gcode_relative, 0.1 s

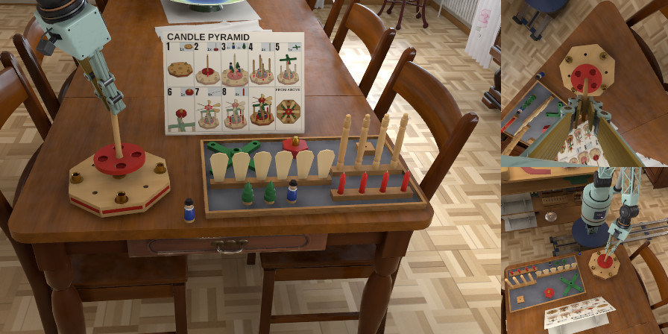R 697 -165 1001, 22 -25 -94, 77 64 0, 14. Base. Camera -358 -345 1544, 82 -11 -57, -11 -99 4

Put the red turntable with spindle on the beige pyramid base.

G91 G1 X-0.3 Y0.7 Z-3.1 A0.0 B0.0 C0.0 S0.0
